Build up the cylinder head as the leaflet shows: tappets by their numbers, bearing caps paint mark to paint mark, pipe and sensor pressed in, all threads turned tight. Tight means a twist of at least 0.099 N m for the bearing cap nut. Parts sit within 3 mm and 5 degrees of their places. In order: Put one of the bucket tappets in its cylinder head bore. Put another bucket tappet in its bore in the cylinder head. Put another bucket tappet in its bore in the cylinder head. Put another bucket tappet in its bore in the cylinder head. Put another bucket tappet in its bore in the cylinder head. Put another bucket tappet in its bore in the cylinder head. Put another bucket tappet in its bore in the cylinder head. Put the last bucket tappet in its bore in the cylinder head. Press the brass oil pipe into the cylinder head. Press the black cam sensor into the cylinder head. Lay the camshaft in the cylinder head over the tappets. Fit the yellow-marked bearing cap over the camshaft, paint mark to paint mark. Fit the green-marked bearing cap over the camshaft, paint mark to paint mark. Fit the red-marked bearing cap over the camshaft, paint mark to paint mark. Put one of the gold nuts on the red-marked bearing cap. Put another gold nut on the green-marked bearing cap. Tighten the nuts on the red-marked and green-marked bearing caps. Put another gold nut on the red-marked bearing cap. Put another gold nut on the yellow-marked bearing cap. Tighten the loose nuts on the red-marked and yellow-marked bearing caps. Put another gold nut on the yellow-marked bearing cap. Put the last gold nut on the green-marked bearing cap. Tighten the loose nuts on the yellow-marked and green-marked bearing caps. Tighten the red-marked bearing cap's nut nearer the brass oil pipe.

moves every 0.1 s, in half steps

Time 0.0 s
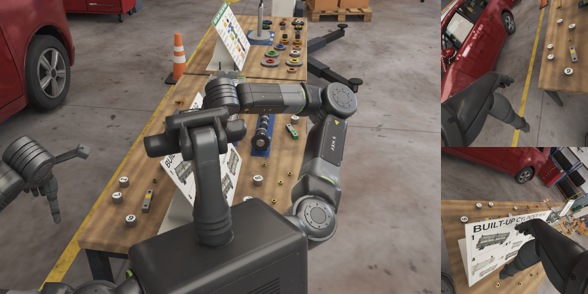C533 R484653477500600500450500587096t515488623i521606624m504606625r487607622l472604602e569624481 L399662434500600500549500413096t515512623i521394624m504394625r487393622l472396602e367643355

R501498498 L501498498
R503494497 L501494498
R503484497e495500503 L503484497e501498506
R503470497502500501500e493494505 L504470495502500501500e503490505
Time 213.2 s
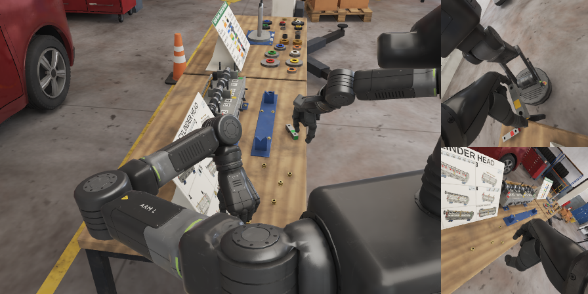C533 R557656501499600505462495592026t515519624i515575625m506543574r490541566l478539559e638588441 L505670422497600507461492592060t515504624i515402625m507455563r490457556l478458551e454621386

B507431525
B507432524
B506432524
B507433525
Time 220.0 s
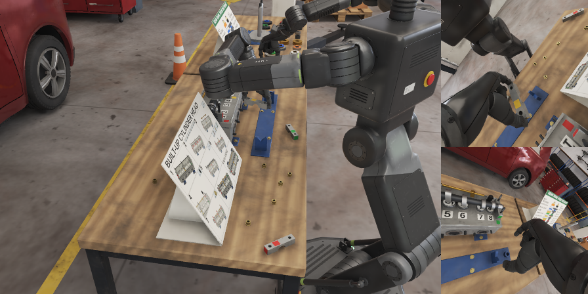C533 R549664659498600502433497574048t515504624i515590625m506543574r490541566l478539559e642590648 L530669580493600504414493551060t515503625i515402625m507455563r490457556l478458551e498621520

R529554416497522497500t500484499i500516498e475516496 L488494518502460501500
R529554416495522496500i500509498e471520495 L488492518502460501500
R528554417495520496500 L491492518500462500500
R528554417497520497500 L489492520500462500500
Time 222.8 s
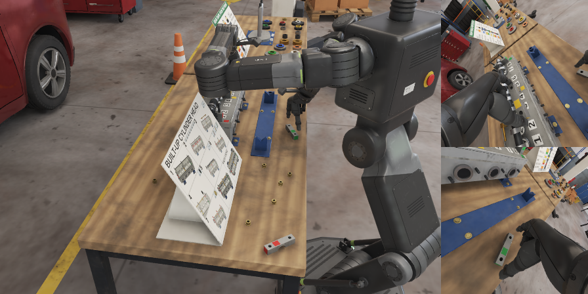C533 R569703601501600492479508597071t515488623i515604624m506543574r490541566l478539559e619624637 L510662609500600492492492401060t515503625i515402625m507455563r490457556l478458551e495615512

L489492520500462500500
L489492520499462502500
L491490518499462502500
L491490518500462500500
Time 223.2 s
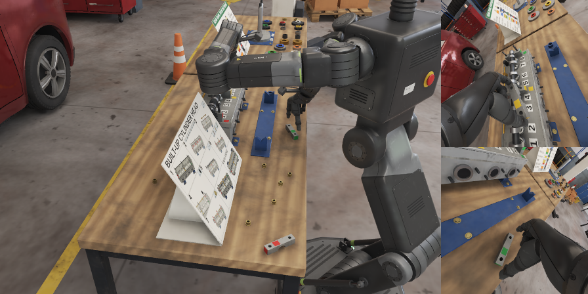C533 R569703601501600492479508597071t515488623i515604624m506543574r490541566l478539559e619624637 L507661612502600492517492402060t515503625i515402625m507455563r490457556l478458551e496614516

L491492518500462500500
L489494520500460500500e506490528
L489494520500460503500
L489492520500462503500
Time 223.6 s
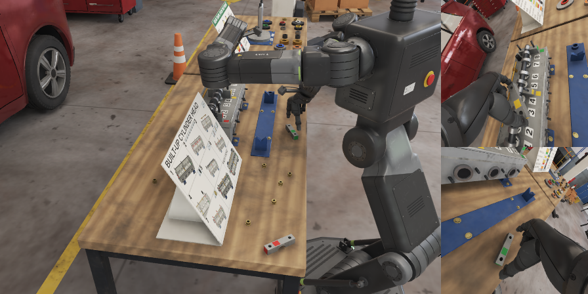C533 R569703601501600492479508597071t515488623i515604624m506543574r490541566l478539559e619624637 L504659617504600493548492413060t515503625i515402625m507455563r490457556l478458551e497613522

L491492518500462500500
L491492518500462500500
L491492518500462500500
L492494517499462502500
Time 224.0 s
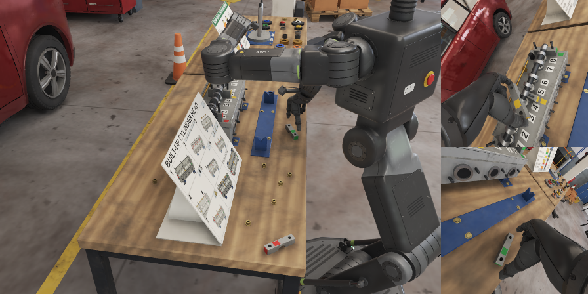C533 R569703601501600492479508597071t515488623i515604624m506543574r490541566l478539559e619624637 L502659621506600495571492430060t515503625i515402625m507455563r490457556l478458551e499613529

L491494518499462502500
L492496517500462500500
L490498515502462501500
L492500514502460501500e518492538
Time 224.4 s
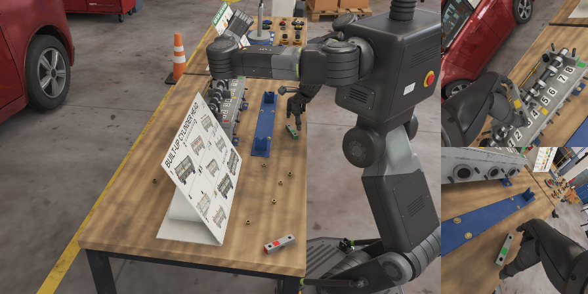C533 R569703601501600492479508597071t515488623i515604624m506543574r490541566l478539559e619624637 L499658625508600496586491450060t515503625i515402625m507455563r490457556l478458551e503613536

L493504512499460502500e521494540
L496508512499464502500
L498514509500470500500
L500520503500480500500
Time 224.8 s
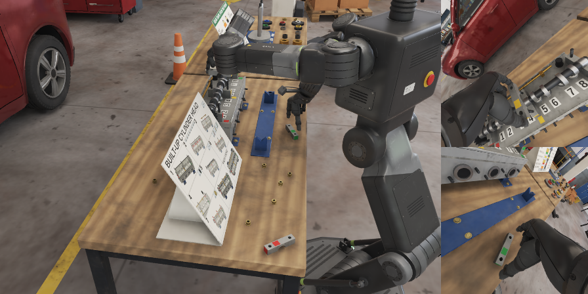C533 R569703601501600492479508597071t515488623i515604624m506543574r490541566l478539559e619624637 L498660628508600498597492475060t515503625i515402625m507455563r490457556l478458551e507613544

L501526498500490500500
L501518498
hold
hold
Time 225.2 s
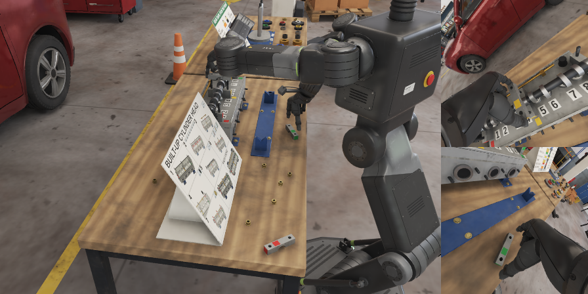C533 R569703601501600492479508597071t515488623i515604624m506543574r490541566l478539559e619624637 L497665628508600499598492482060t515503625i515402625m507455563r490457556l478458551e508615545

hold
hold
hold
R503500500
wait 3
L501498496
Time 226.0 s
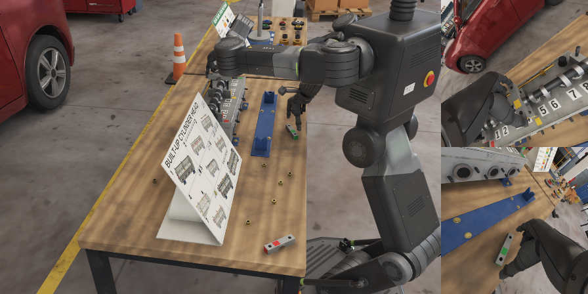C533 R569703601501600492479508597071t515488623i515604624m506543574r490541566l478539559e619624637 L497665628508600499598492482060t515503625i515402625m507455563r490457556l478458551e508615545

L499502494
L498508496
L498512496
L500516497
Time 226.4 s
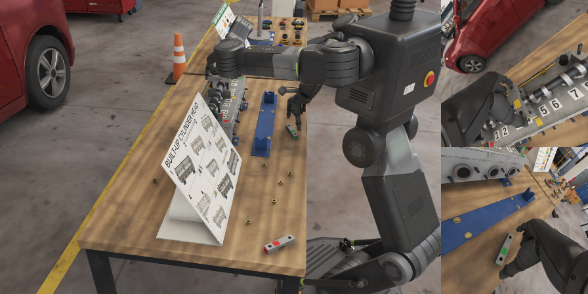C533 R569703601501600492479508597071t515488623i515604624m506543574r490541566l478539559e620624637 L497667627508600499598492482060t515503625i515402625m507455563r490457556l478458551e507616544

L501520498
L503524500
L503526497t500471500
L503524497
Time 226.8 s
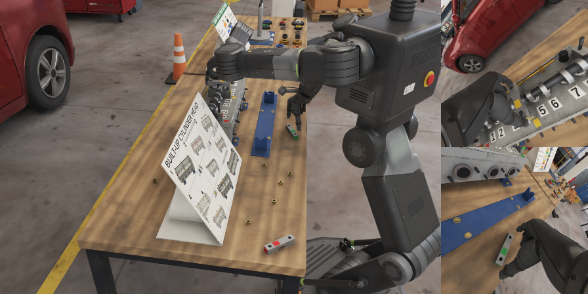C533 R569703601501600492479508597071t515488623i515604624m506543574r490541566l478539559e620624637 L497672627508600499598492482060t516503625i515402625m507455563r490457556l478458551e508619544

L501520498
L501512498
hold
L501500498500502500500
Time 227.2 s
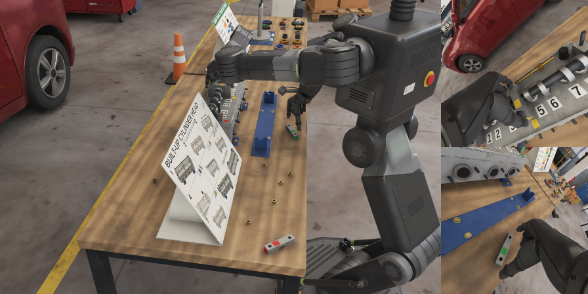C533 R569703601501600492479508597071t515488623i515604624m506543574r490541566l478539559e620624637 L497675627508600499598492482060t516503625i515401625m507455563r490457556l478458551e508620544

L501500498
hold
R500500500
R499512502
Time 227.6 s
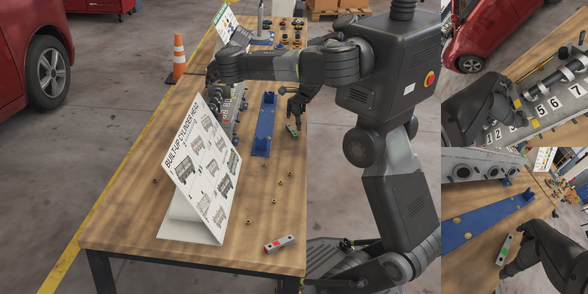C533 R569703602501600492479508597071t515488623i515604624m506543574r490541566l478539559e620624637 L497675627508600499598492481060t516503624i515401625m507455563r490457556l478458551e508620544

R497526503
R499532502498502499500
R500532500e503526493
R501528498500500500500e509534492
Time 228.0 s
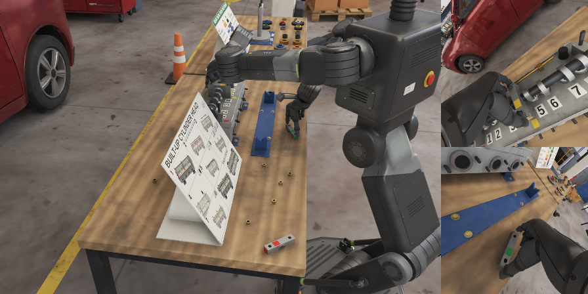C533 R569711602502600492480509598071t515488623i515604624m506543574r490541566l478539559e620628636 L497675627508600499598492481060t516503624i515401625m507455563r490457556l478458551e508620544

R501522498e511532493 Lt499471501
R503512500
hold
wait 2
R500498500t500502501i500497501 L501500498500500500500t498478501i501519502
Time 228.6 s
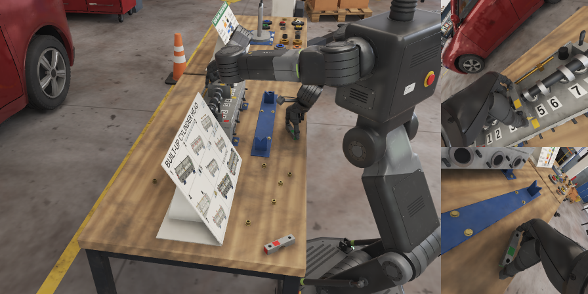C533 R569713602502600492479508597071t515488623i515604624m506543574r490541566l478539559e621632635 L497675627508600499598492482060t516503625i515402625m507455563r490457556l478458551e508620544

R500498500500498500500t500504501i500495501 L501500498500498500500t499493501i500506501
Rt500504501i500495501 Lt500501500i500499500
R501498498500500500500t500505501i500501500 L501498498500502500500t500501500i500499500
R501498498500502500500t500511503i500496501r500500499 Lt500501500i500499500
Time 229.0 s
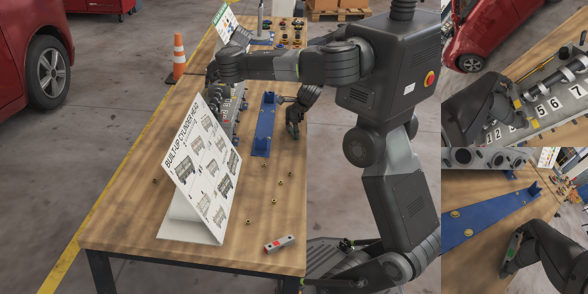C533 R569713602502600492479508597067t515489623i515598626m506543574r490541566l478539559e621632635 L496675627508600499598492482064t516506624i515399625m507455563r490457556l478458551e508620544

Rm500500498r500500498l501500499 L503492497t500501500i500499500
Rm500500497r500500497l501500498 L503472500t500505499i500496499m500500502r500501501l500501501
L503450500t500505499i500495499m500501505r500503503l500500503e494472501
Rm500500498r500500498 L505428497500500503500m500500506r500502506l500501503e491460498
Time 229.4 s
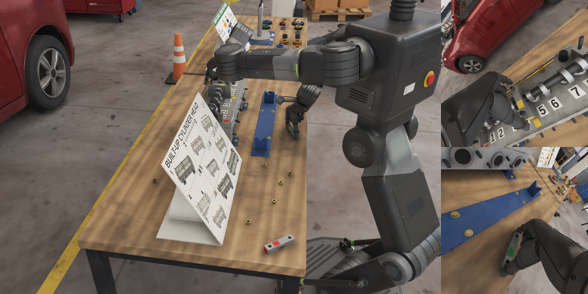C533 R569713602502600492479508597065t515491624i515599626m506543571r491541564l479539557e621632635 L497670627508600499598492481070t515511623i515395624m507456565r490459557l478459552e508618544

Rl500501499 L506410492i501499500m500500506l501502506e491456498
L513398487501500506500m500500505e491452495
L519394479501500506500i500499500m500501504r500500502l500500503
R501496498 L525394472501500506500r500500502l500500502
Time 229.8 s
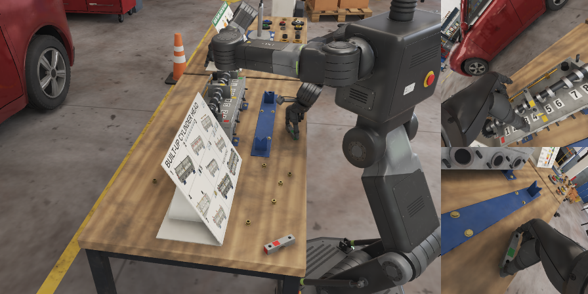C533 R569713602502600492479508597065t515491624i515598626m506544570r491541563l479540556e621632635 L499650624504600500598496481072t515512623i516394624m507456573r490460563l478461558e505608542

R503490500 L528404469501500506500m500500502
R503474500 L525426472501500506500r500500502
R501456498e503490505 L520450478499500504500r500500502l501500501e496464492
R501436498i500497500e498466512 L513474487e498472496
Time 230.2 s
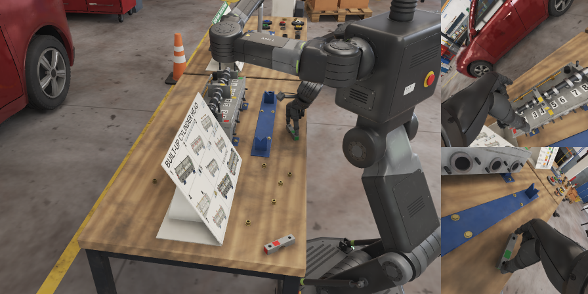C533 R569708602502600492479508598056t515498626i515594627m506544570r491541563l479540556e622631636 L503634619501600500598499481071t515512623i515396624m507456574r490460565l478461559e504600540

R503420500t500503500i500498500m500500499r499500499e496450515
R500412500t500495498i500508498m500500504r500500504l500499503e497450513
R501416498t500498498i500508497e501458511
R503434500t500499499i500507498r500500503e501464508
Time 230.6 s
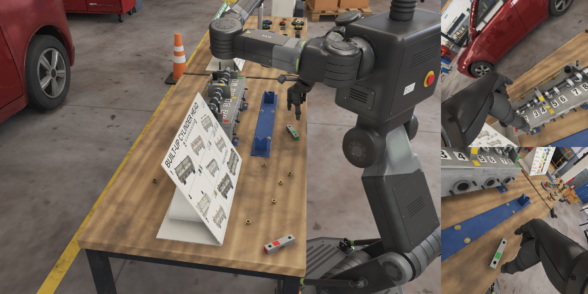C533 R568690602502600492479508597057t515497625i515595627m506543573r490540565l479539559e622620639 L504633618501600500598499481071t515512623i515396624m507456574r490460566l479461560e504598539

R503456500t500504500
R501476498t500505500i500503498
Ri500504498
Rt500504500i500509498
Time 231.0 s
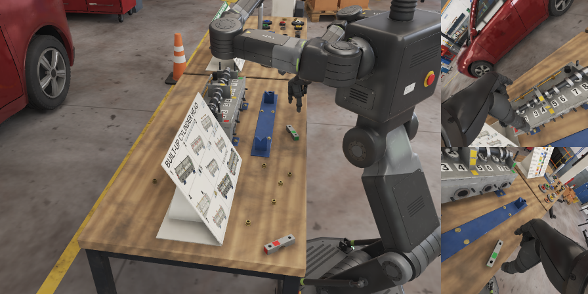C533 R569684602502600492479508597051t516502625i515593627m506543574r490540566l479539559e622617640 L504633618500600500598499481071t515512623i515396624m507456574r490460566l479461560e504598539

Rt499504500
Rt500504500
Rt500504500
Rt500504500
Rt500504500
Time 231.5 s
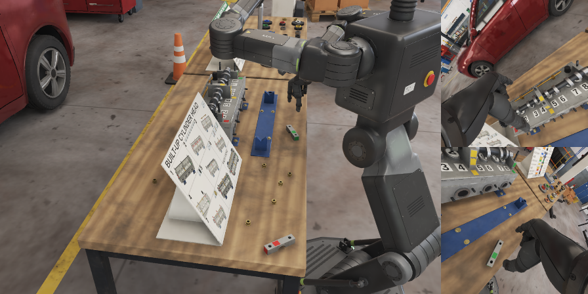C533 R569685602502600492479508597048t515509625i515601625m506543574r490540566l479539559e622617640 L504633618500600500598499481071t515512623i515396624m507456574r490460566l479461560e504598539

Rt500503500
Rt500503500
Rt500503500
Rt500503500
Rt500503500
hold
Rt500502500
hold
Rt500502500
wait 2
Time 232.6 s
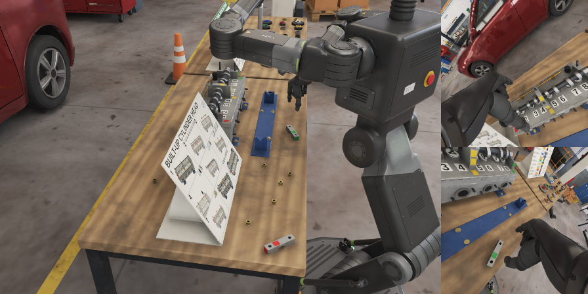C533 R569685602502600492479508597042t515516625i515601625m506543574r490540566l479539559e622617640 L504633618501600500598499481071t515512623i515396624m507456574r490460566l479461560e504598539

Rt500501500
Rt500501500
hold
Rt500501500
Rt500503499i500494501
Rt501512498i500484503m500500497r500500497l500500498
Rt499500500i500499500m500500501r500499500l500500501
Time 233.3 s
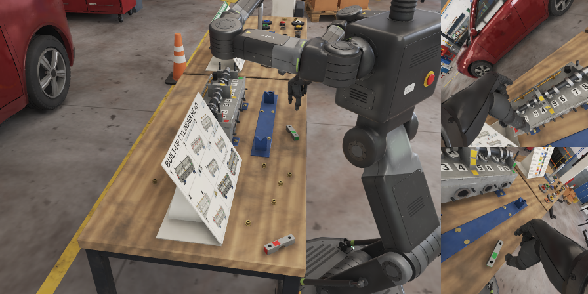C533 R569685602502600492479508597027t516523623i516587628m506544572r490540565l479539558e622617640 L504633618500600500598499481071t515512623i515396624m507456574r490460566l479461560e504598539

Rt499499501i499506498m500500501r500500501l500500501
Rt499499501
Rt500501500i500506498
Rt500503500i500505498
Rt500503500i500505498
Ri500509498
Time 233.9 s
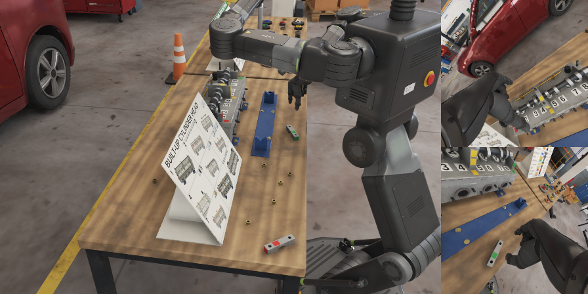C533 R569685602502600492479508597030t515523625i515593627m506544574r490540566l478539560e622617640 L504633618501600500598499481071t515512623i515396624m507456574r490460566l479461560e504598539

Rt500503500i500509498
Rt500503500
hold
Rt500503500
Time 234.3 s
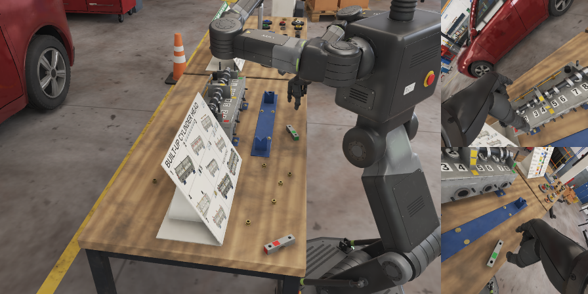C533 R569685602502600492479508597030t515527625i515601625m506544574r490540566l478539560e622617640 L504633618500600500598499481071t515512623i515396624m507456574r490460566l479461560e504598539

hold
Rt500502500
Rt500502500
hold
Rt500502500
Rt500502500
Rt500502500
hold
Rt500501500
Rt500501500
Rt500501500
Rt500501500
Rt500501500
